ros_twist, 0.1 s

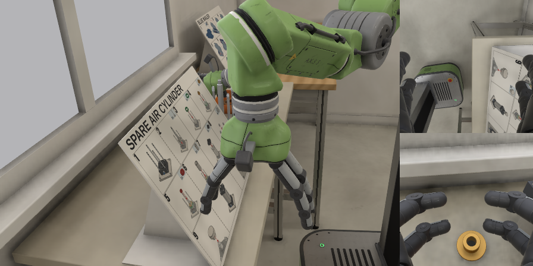R 615 -88 907, 92 -20 -35, -21 -98 1, 39, tips 18 -28 131, 18 27 131, -18 27 131, -18 -27 131. L 371 610 983, 0 0 -100, 98 -18 0, 126, tips 18 74 147, 18 -74 147, -18 -74 147, -18 74 147. Base. Camera 357 1086 1339, 17 -88 -44, -99 -15 -8

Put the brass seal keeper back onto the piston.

right_twist: {linear: {x: 0.018, y: -0.018, z: -0.134}, angular: {x: -0.03, y: 0.01, z: -0.01}}
right_gripper: {position: 0.039}
right_thumb: {thumb_x: 0.000, thumb_y: 0.000, thumb_z: 0.000}
right_index: {index_x: 0.000, index_y: 0.000, index_z: 0.000}
right_middle: {middle_x: 0.000, middle_y: 0.000, middle_z: 0.000}
right_ring: {ring_x: 0.000, ring_y: 0.000, ring_z: 0.000}
left_twist: {linear: {x: 0.000, y: 0.000, z: 0.000}, angular: {x: 0.00, y: 0.00, z: 0.00}}
left_gripper: {position: 0.126}
left_thumb: {thumb_x: 0.000, thumb_y: 0.000, thumb_z: 0.000}
left_index: {index_x: 0.000, index_y: 0.000, index_z: 0.000}
left_middle: {middle_x: 0.000, middle_y: 0.000, middle_z: 0.000}
left_ring: {ring_x: 0.000, ring_y: 0.000, ring_z: 0.000}
cmd_vel: {linear: {x: 0.000, y: 0.000}, angular: {z: 0.00}}
